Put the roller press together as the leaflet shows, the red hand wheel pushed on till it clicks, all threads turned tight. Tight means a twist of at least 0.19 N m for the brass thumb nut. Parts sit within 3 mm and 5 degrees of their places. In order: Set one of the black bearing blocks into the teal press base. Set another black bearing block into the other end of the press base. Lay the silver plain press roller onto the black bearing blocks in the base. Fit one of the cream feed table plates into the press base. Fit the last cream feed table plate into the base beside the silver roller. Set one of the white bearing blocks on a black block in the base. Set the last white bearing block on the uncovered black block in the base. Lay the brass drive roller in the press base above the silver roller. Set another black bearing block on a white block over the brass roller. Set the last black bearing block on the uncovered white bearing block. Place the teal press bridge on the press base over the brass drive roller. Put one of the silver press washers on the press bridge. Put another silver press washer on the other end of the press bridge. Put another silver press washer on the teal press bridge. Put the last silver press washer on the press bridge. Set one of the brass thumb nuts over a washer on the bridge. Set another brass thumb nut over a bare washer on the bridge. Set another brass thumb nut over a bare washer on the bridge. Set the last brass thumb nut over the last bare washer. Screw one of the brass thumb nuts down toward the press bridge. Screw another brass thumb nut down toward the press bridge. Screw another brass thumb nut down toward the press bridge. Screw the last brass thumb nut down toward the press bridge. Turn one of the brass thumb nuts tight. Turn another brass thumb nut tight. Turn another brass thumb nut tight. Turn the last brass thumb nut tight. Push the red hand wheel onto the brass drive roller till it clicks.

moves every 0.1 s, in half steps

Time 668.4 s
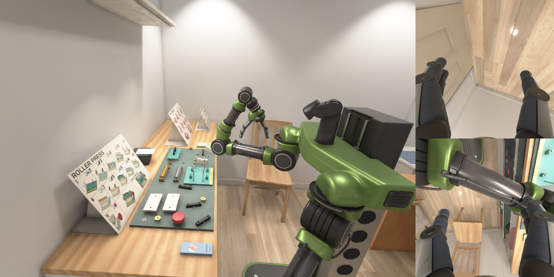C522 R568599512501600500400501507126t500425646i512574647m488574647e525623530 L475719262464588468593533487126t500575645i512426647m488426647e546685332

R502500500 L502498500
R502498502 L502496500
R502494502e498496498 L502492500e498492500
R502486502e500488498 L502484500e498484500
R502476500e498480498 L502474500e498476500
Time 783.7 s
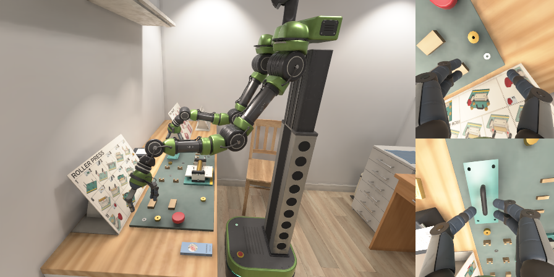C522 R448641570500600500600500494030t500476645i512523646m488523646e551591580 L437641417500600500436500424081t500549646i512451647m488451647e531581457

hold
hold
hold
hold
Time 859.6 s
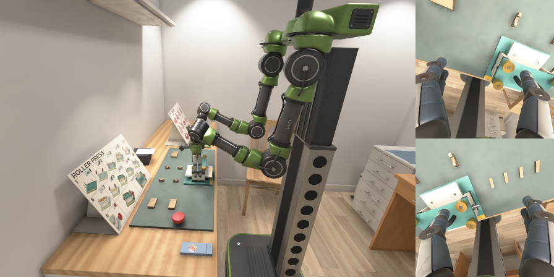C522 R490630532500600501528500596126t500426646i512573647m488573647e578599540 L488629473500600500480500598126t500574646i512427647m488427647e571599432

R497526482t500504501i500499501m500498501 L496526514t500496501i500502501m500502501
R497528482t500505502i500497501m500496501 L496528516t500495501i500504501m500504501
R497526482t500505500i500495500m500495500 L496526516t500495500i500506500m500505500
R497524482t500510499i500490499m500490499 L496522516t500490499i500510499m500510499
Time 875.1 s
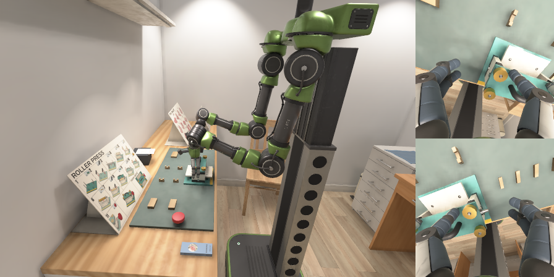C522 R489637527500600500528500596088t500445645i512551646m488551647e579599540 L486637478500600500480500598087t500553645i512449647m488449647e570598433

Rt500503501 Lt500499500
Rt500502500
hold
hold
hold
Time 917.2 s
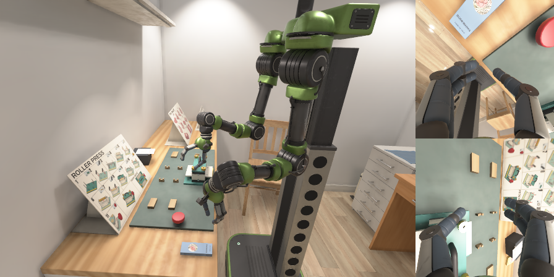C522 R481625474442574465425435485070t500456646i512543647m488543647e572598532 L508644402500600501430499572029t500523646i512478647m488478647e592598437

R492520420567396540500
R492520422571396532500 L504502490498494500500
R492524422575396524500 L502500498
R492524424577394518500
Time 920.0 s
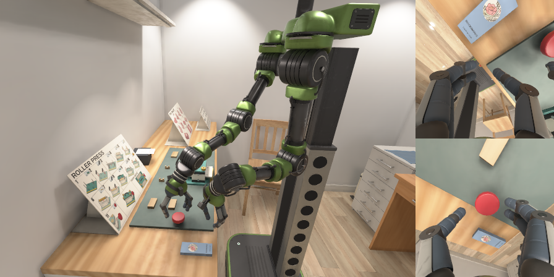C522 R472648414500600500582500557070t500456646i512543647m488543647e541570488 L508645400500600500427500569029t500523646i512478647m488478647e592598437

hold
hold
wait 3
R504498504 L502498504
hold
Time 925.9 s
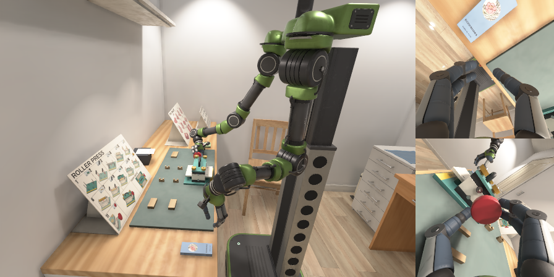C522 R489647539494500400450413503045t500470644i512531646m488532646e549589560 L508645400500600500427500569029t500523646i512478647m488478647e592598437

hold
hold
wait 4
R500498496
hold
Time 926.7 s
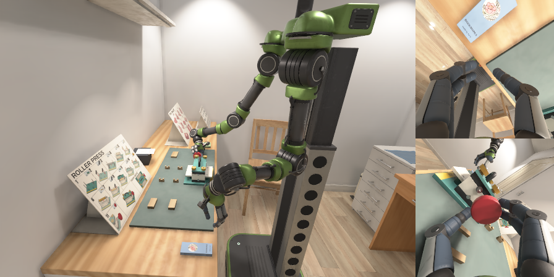C522 R489647539494500400450413503045t500470644i512531646m488532646e549589560 L508645400500600500427500569029t500523646i512478647m488478647e592598437

hold
hold
hold
R516498494
R530498489498502500500t500525492i500476493
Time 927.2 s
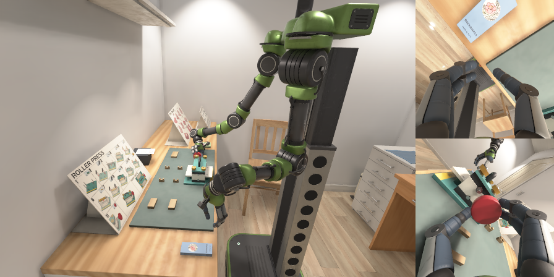C522 R489647539494500400450413503045t500470644i512531646m488532646e550590559 L508645400500600500427500569029t500523646i512478647m488478647e592598437

R540498483
R541498479
R533498477498502500500
R521498479
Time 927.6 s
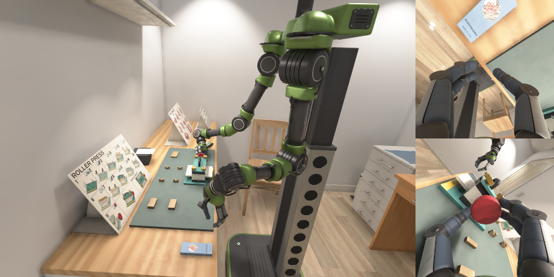C522 R495647536493499400450413504045t500470644i512531646m488532646e557593555 L508645400500600500427500569029t500523646i512478647m488478647e592598437

R509498480
R503498482
R502498486
hold
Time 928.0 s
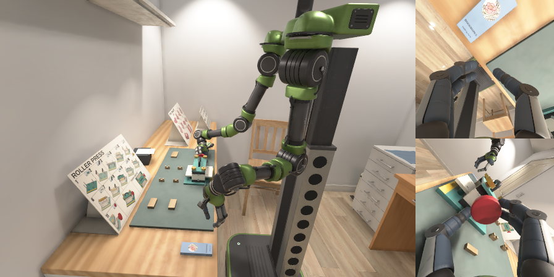C522 R495647533492499400450413505045t500470644i512531646m488532646e559594554 L508645400500600500427500569029t500523646i512478647m488478647e592598437

hold
hold
hold
R502498494
R502498488
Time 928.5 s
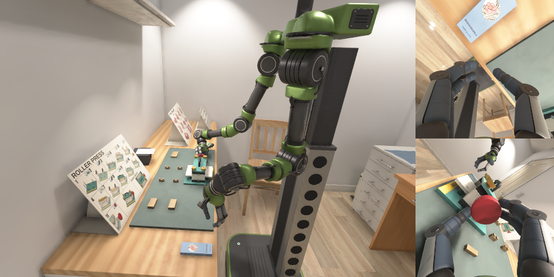C522 R495647533492499400450413505045t500470644i512531646m488532646e559594553 L508645400500600500427500569029t500523646i512478647m488478647e592598437

R501498482
R501498480
R501498480
R501498480
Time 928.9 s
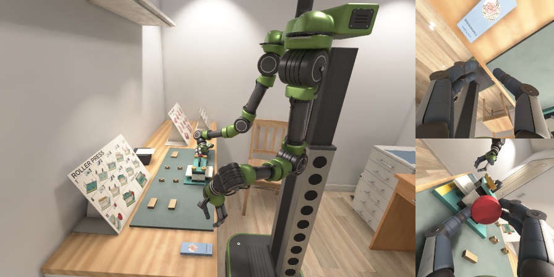C522 R495647530492499400450413505045t500470644i512531646m488532646e560595552 L508645400500600500427500569029t500523646i512478647m488478647e592598437

R501498478
R501498476
R501498476
hold
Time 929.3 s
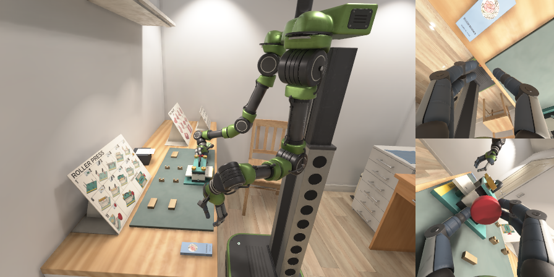C522 R495647530492499400450413505044t500470644i512531646m488531646e561595552 L508645401500600500427500569029t500523646i512478647m488478647e592598437

Rt500527490i500479494m500478494
R503498480
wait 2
R504498490
R504498500
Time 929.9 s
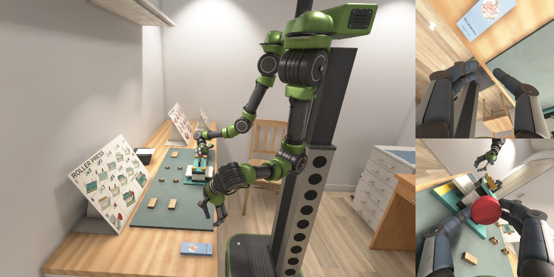C522 R495647529492499400450413505044t500470644i512531645m488532646e561595552 L508645401500600500427500569029t500523646i512478647m488478647e592598437

R504496510
R505496518
R505498518
L502498502
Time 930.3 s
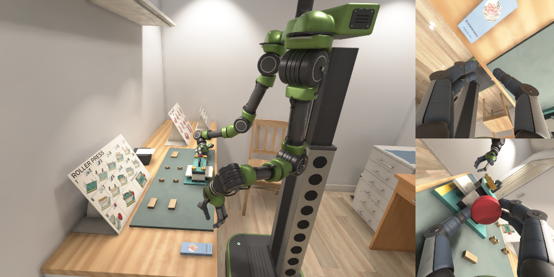C522 R495647530493499400450413505044t500470644i512531646m488532646e560594552 L508645399500600500427500569029t500523646i512478647m488478647e592598437

hold
hold
hold
hold
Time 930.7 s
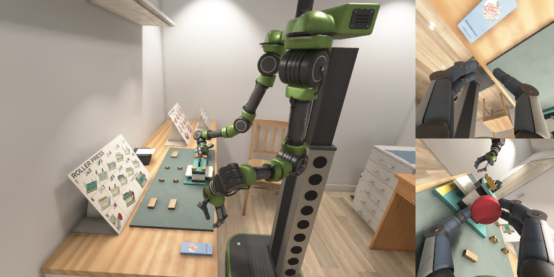C522 R495647531493499400450413505045t500470644i512531646m488532646e560594553 L508645400500600500427500569029t500523646i512478647m488478647e592598437

R502498506
R502498502t500520494i500483496m500483496
R502496502t500507499i500494499m500494499
Rt500499500i500501500m500501500
Rt500498500i500502500m500502500
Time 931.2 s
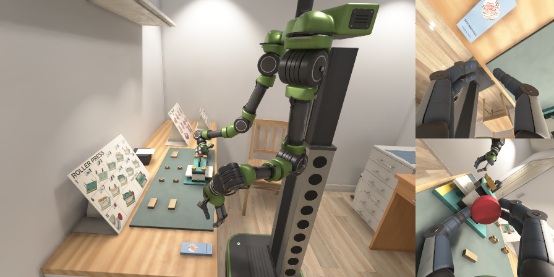C522 R495647531492499400450413505047t500468644i512532646m488533646e560595553 L508645400500600500427500569029t500523646i512478647m488478647e592598437

R504496504t500498500i500504500m500503500
R505498518t500497500i500504500m500504500
R505496534504500502500t500496500i500504500m500504500
R503484548516500514500t500487501i500511501m500512500
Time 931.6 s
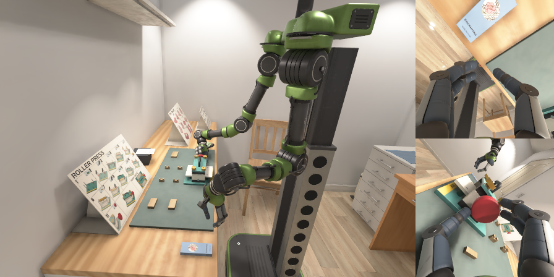C522 R496647533492499400451413505054t500465644i512536646m488536646e560594553 L508645400500600500427500569029t500523646i512478647m488478647e592598437

R504470552533498527500t500481501i500517501m500517500
R505454548549494543500
R505442542562488554500
R505434536570482560500
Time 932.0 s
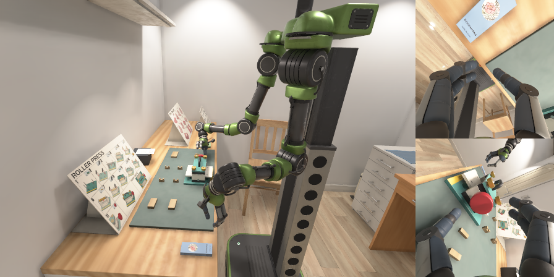C522 R496642541493520402467407483087t500447645i512551647m488552647e567597550 L508645400500600500427500569029t500523646i512478647m488478647e592598437

R503432532572476560500
R501434530568474556500
R501440526561472548500
R503454520547476537500
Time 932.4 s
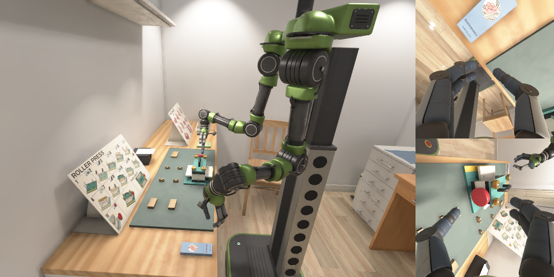C522 R496633546494553415500415447089t500446645i512552647m488553646e575598545 L508645400500600500427500569029t500523646i512478647m488478647e592598437

R502468514535482525500
R502480508
hold
R502496502
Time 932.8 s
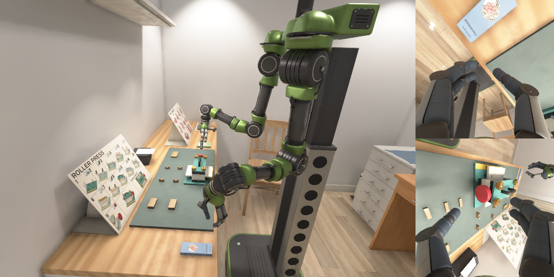C522 R496629548494564424513425436089t500446645i512552647m488553646e577599543 L508645400500600500427500569029t500523646i512478647m488478647e592598437

hold
hold
hold
hold
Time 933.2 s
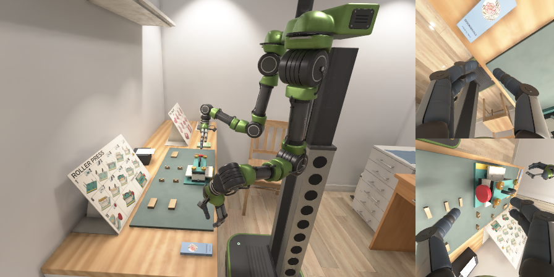C522 R496629548494564424514425435089t500446645i512552647m488553646e578599543 L508645400500600500427500569029t500523646i512478647m488478647e592598437

hold
hold
hold
hold
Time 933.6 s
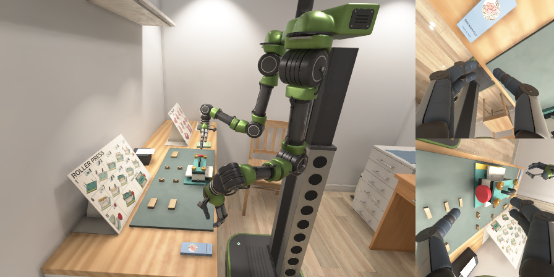C522 R496629548494564424514425436089t500446645i512552647m488553646e578599543 L508645400500600500427500569029t500523646i512478647m488478647e592598437

done
